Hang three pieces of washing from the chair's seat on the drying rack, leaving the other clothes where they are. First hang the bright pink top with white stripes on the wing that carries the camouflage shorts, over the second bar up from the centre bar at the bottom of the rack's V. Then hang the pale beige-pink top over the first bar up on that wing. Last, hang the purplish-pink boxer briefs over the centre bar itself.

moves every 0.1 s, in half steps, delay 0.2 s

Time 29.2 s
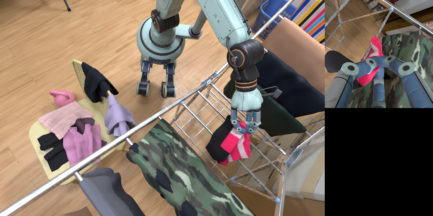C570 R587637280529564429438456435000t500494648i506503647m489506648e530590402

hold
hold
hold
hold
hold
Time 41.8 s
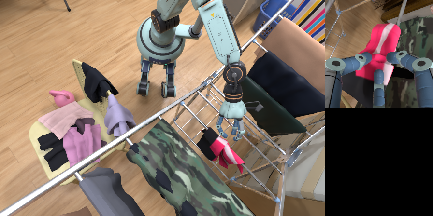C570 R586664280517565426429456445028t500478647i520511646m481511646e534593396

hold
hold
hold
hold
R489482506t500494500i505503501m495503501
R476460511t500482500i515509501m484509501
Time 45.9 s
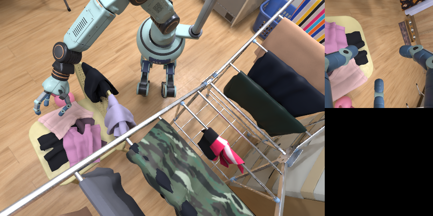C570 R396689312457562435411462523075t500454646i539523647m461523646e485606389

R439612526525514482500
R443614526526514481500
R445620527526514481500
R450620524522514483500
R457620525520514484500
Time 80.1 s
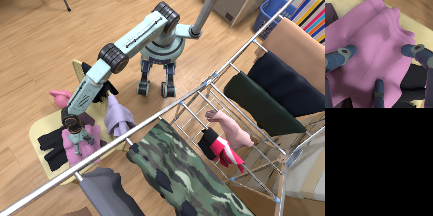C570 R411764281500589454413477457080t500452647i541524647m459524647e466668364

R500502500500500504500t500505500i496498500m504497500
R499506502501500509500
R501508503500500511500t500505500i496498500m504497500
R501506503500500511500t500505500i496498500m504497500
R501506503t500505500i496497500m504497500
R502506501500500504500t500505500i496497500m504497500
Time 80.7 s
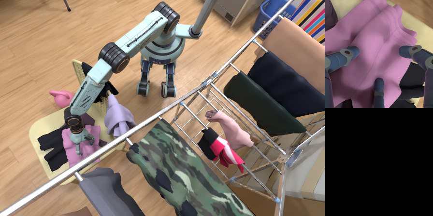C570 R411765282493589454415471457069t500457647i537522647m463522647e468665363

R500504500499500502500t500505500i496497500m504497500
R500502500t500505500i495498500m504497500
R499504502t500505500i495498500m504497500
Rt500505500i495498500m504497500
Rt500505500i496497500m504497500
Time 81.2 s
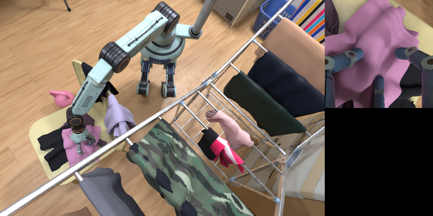C570 R411766282492588454415470457055t500465647i531518647m469519647e468664362

R499502502t500505500i496497500m504497500
R501504503t500505500i496497500m504497500
Rt500505500i495498500m504497500
R500502500t500505500i495498500m504497500
R499502502t500505500i495498500m504496500
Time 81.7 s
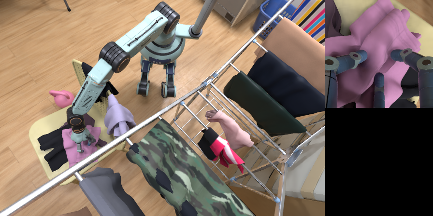C570 R411767282492589454415470457042t500471647i525514647m475516647e468664362

Rt500505500i496497500m504496500
Rt500505500i496497500m504496500
R499500502t500506500i496497500m504496500
Rt500506500i495497500m505496500
Rt500506500i495497500m505496500
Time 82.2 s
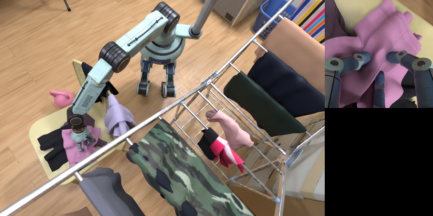C570 R411767283492589454415470457030t500477647i519511647m480513647e468664363

Rt500507499i495497500m505495499
R499500502t500507499i495497500m506495499
Rt500507499i495497500m506495499
Rt500507499i494497499
Rt500506499i494497499m506495499
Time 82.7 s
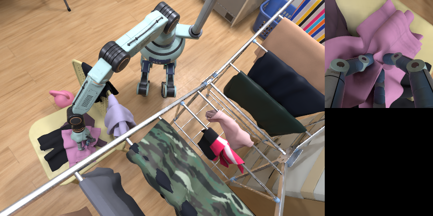C570 R411766283492588454415470457016t500485647i513507647m485510648e468663363

R502502501t500506500i494497499m506495499
Rt500506499i494497499m502497498
Rt500502499i493496499
Ri492495498
Ri494496498
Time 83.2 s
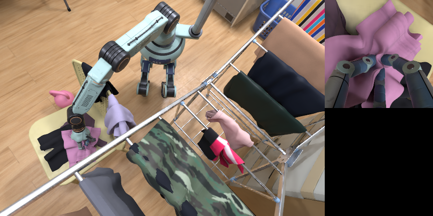C570 R411766283492588454415470457010t500489648i510506649m487510648e468663363

Rt500514493i485491489m514490492
Rt500524487i474485479m526484483
Rt500530481i468480469m532480474
Rt500528482m530481475
Ri469480470
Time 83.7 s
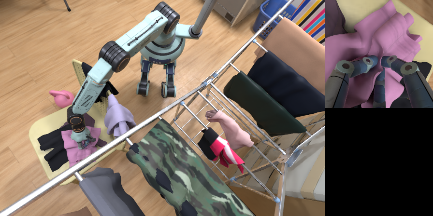C570 R411767283492588454415470457005t500490647i506506647m490508646e468663363

Ri469480471
R500500500
R500488500
R500472500
R500462500
R498456499
R500454500
R500454500
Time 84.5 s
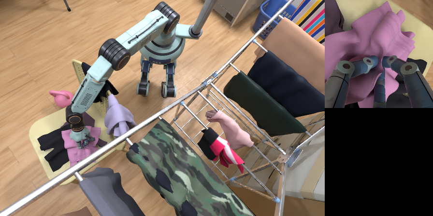C570 R411760283492588454415470457004t500491647i506505647m490508646e469657363

R498460499
R498466499
R500478500
hold
hold
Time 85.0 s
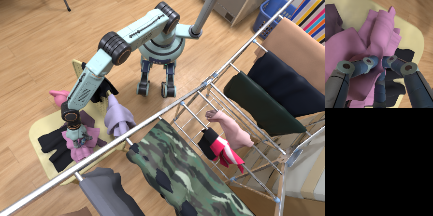C570 R411749283492588454415469457004t500491647i506505647m490508646e470651365

R500500500
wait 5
Rm506494494
Rm491503500
hold
Rm490504501
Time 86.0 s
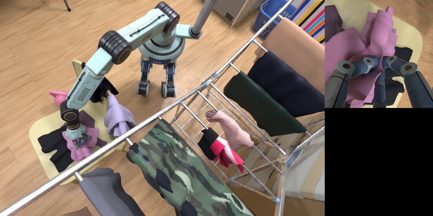C570 R411749283492588454415470457004t500491647i506506647m490508646e470650365

hold
hold
hold
hold
hold
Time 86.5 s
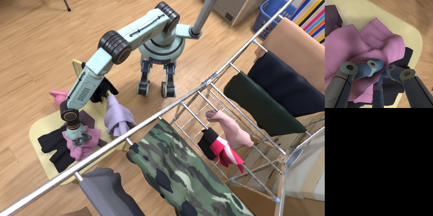C570 R411749283492588454415470457015t500500642i489512640m473512647e470650365

hold
hold
hold
hold
hold
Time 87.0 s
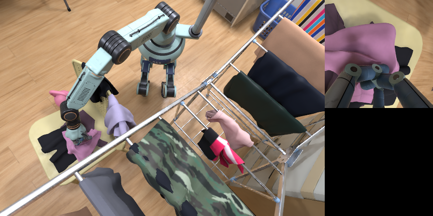C570 R411749283492588454415470457028t500510635i473492620m475514647e470650365

hold
hold
hold
hold
Rt500496503i509500508m507497500
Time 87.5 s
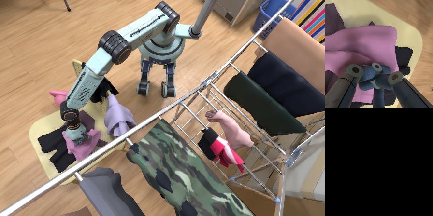C570 R411749283492588454415470457031t500514632i473490619m475514647e470650365

Rt500462514i550525529m508496499
Rt500445514i571537528m497503500
Rt500459508i561532522m489507499
Rt500470502i542520507m487508499
Rt500469502i476484493m518489493
Rt500485503i453472482m534480484
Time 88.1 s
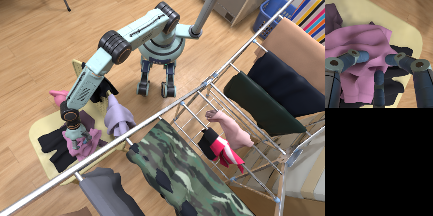C570 R411749283492588454415470457053t500465647i533520647m474515647e470650365

Rt500479498i496498500m494503500
Rt500499497i518511502m481511504
Rt500505497
Rt500514499i515509502
Rt500514500
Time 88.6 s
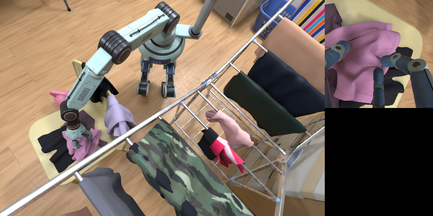C570 R411749283492588454415470457062t500440647i524513646m475514645e470650365

Rt500512500
Rt500506500i498499500m502499500
Rt500511498i484491495m516491495
Rt500505500i501500500m499501500
hold
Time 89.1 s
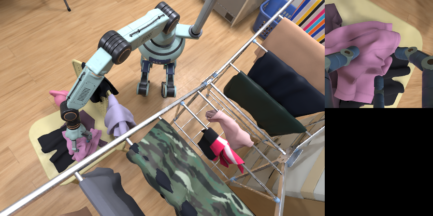C570 R411749283492588454415470457061t500457647i532518647m469518646e470650365

Ri509505502m491505502
hold
hold
hold
R504512500
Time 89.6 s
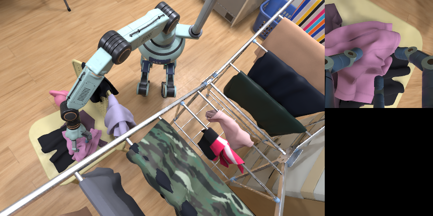C570 R411749283492588454415470457059t500462647i533519646m468519646e470650365

R510522498
R510526498
R510528498
R510526498
R510522498
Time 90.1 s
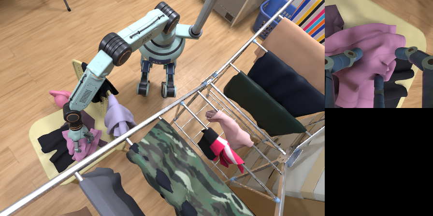C570 R413755283492589454415470457059t500462647i533519646m468519646e470653363

R507514499
hold
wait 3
Rt500505500i496498500m504498500
hold
R500502500t500505500i496498500
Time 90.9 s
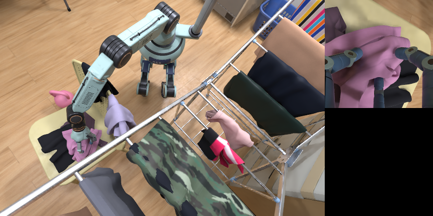C570 R415758283492588454415470457059t500462647i533519646m468519646e471655363

Rt500505500i496498500m504498500
Rt500505500i496498500m504498500
Rt500505500i496498500
Rt500505500i496498500m504498500
Rt500505500i496498500m503498500
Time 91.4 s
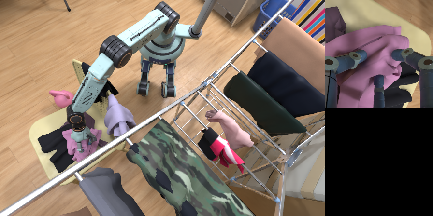C570 R415758283492588454415470457044t500471646i526515646m474515646e471655363

Rt500505500i496498500m503498500
Rt500505500i496498500m503498500
Rt500505500i496498500m503498500
Rt500505500i496498500m504498500
Rt500505500i496497500m504498500
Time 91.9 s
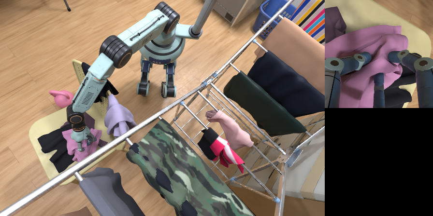C570 R415758283492588454415470457032t500479647i521512646m478513646e471655363

Rt500505500i496497500m504498500
Rt500505500i496497500m504497500
Rt500505500i496498500m504497500
Rt500505500i496498500m504497500
Rt500505500i496498500m504497500
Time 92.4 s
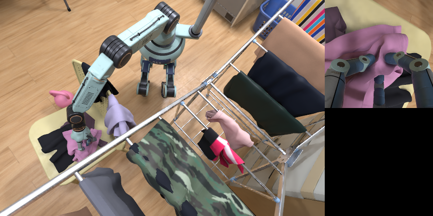C570 R415758283492588454415470457019t500486647i516509647m483510647e471655363

Rt500505500i495497500m504497500
Rt500505500i495497500m505497500
Rt500506500i495497500m505497500
Rt500506499i494496499m506497499
Rt500507499i493496499m507497499
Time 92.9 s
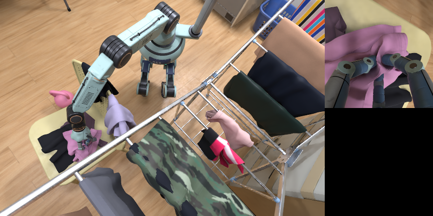C570 R415758283492588454415470457009t500491648i512507648m487507647e471655363

Rt500503498i493495498m507496498
Rt500506497i493495496m507496497
Rt500517490i480487486m520488487
Rt500527483i470482475m530483476
Rt500531479i465479469m535480470
hold
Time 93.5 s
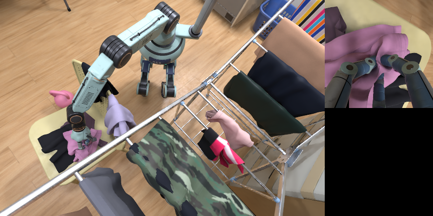C570 R415758283492588454415470457004t500493648i509506648m490507648e471655363

hold
R498502499i466479470
hold
R500502500
R500502500
R500502500
R500502500
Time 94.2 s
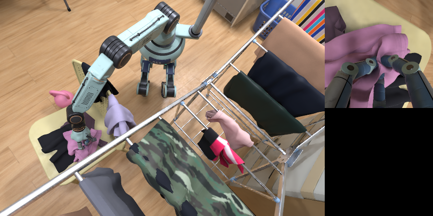C570 R414758282492588454415470457003t500494648i509507648m490507648e471655363

R500502500
R500502500
R500502500
R500504500
hold
R500502500
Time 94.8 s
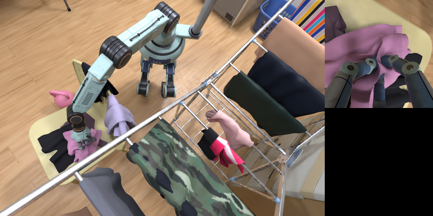C570 R414759282492588454415470457003t500494648i509507648m490507648e470656363

R500502500
hold
R500502500
R500502500
R500504500
R500502500
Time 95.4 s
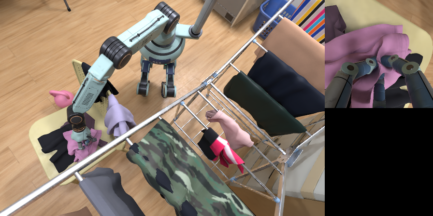C570 R414759282492588454415470457003t500494648i509507648m490507648e470656363

hold
hold
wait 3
R498482499
R497462501
R497448501
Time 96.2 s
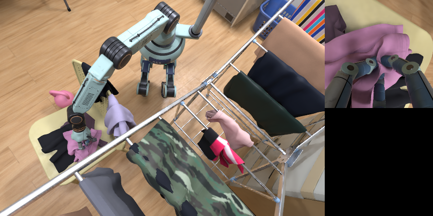C570 R414759282492589454415470457003t500494648i509507648m490507648e470656363

R496440498
R496438498
R496438500
R497448501
R497460501
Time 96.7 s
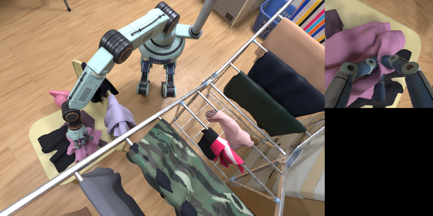C570 R413746282492588454415469457003t500494648i508507648m490507648e472648364

R498480499
R498494499
R500500500
hold
hold
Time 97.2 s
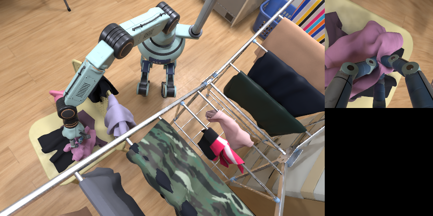C570 R413737282492588454415470457003t500494648i509507648m490507648e473643366

hold
hold
hold
hold
hold
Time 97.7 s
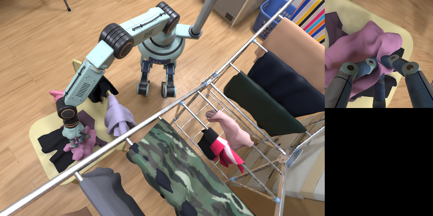C570 R413737283492588454415470457003t500494648i509507648m490507648e473643366

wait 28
R502474501
R503442503496500500500
R505404509491498501500
R507376514487496499500
R514358519481496498500
R517352522474494500500
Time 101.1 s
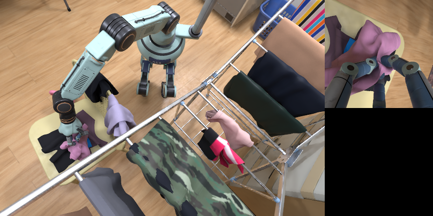C570 R414722284492586450416467457003t500494648i509507648m490507648e475634369

R522352525470492500500
R523352527470490500500
R527352529468490497500
R532356527471488496500
R538354527475488498500
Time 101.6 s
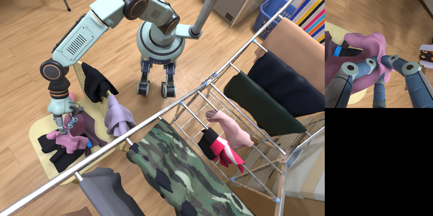C570 R421678291496569427419456462003t500494647i509507648m490507647e488606387

R540358528480486496500m533480471
R545356528487484495500
R551360528493484495500
R559364525499484497500
R565362526502484496500
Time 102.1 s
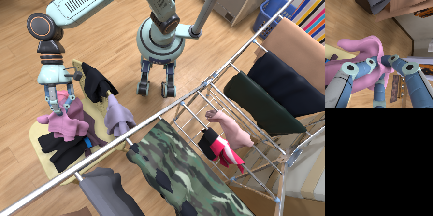C570 R434638298508556418422452460003t500494647i508507648m490507647e500595399

R572366524503484497500
R579374525505484498500
R588382522505484498500
R598388520503484497500
R608400518503484497500
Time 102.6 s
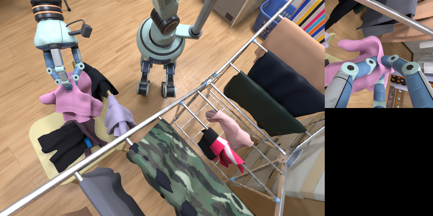C570 R455603305520558421428454448003t500494647i508507648m490507647e509590405

R618410518505484498500
R630424516504484500500
R640440514503484499500
R645460512503484499500
R647478513503484497500
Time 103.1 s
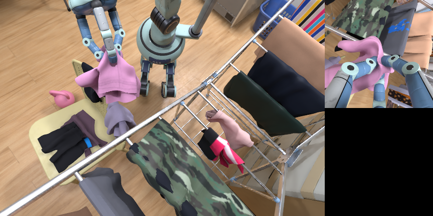C570 R490580309531561427436457437003t500494647i508507648m490507647e519587411

R649494512503486497500
R651508512503486499500
R650522514503486499500
R646530514501488498500
R648540515501488498500
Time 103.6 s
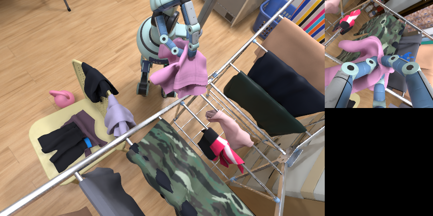C570 R531580312540562433444459428003t500494647i508507648m490507647e527584426

R644548518501490498500
R642554519503490499500
R639558520502490501500
R639564520504490502500
R636568523507492505500
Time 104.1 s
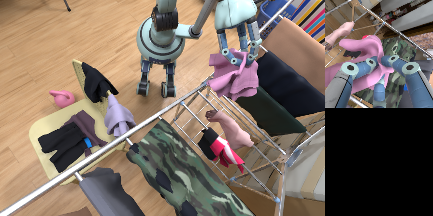C570 R566591315546562437450460424003t500494647i508507648m490507647e519583433

R638576522508492506500
R636578519510494507500
R631586515510494507500
R626594506509496508500
R612602491508498506500
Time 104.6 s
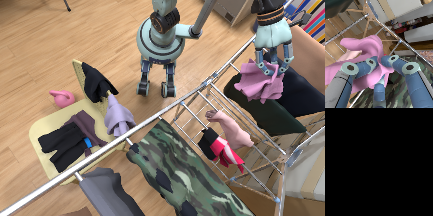C570 R606613320546569445457463417003t500494647i508507648m490507647e520585417

R605612478507498505500
R585610464
R569604456502498501500
R546580459
R526554470
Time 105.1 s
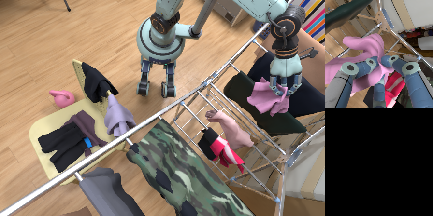C570 R632641313544575450460466415003t500494647i508507648m490507647e539591402

R511526485
R504508495
hold
hold
hold
